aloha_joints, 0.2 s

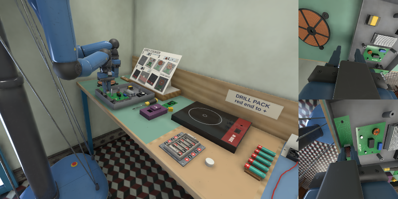R joints -39 -5 103 0 -98 -51, 331 -11 927, 0 0 -100, 100 0 0, 17. L joints -11 7 97 0 -105 11, 471 140 972, -1 1 -100, 0 -100 -1, 46. Torso joints 845. Base. Camera -45 -841 1295, 61 67 -43, 76 -65 7
[-0.193, 0.125, 1.693, -0.004, -1.826, 0.190, 0.48, -0.683, -0.091, 1.796, 0.001, -1.705, -0.888, 0.18, 0.845, 0.000, 0.000, 0.000]

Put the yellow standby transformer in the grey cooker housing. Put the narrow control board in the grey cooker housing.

[-0.193, 0.126, 1.691, -0.004, -1.825, 0.190, 0.48, -0.685, -0.088, 1.785, 0.001, -1.698, -0.886, 0.13, 0.845, 0.000, 0.000, 0.000]
